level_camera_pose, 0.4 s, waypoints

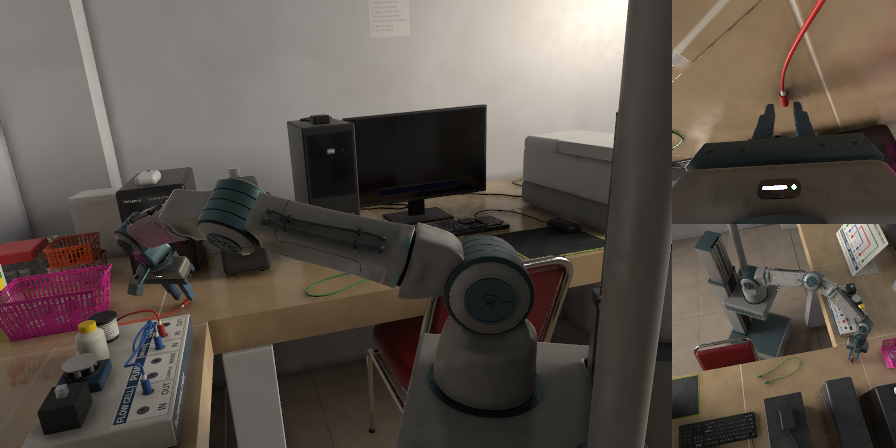R -407 453 1021, 11 87 49, -97 0 22, 27. Base. Camera 486, -2 29 96, 100 8 0
R398613505511587549403500522027 B500500500

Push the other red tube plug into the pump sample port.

R398617506511587549403500522026
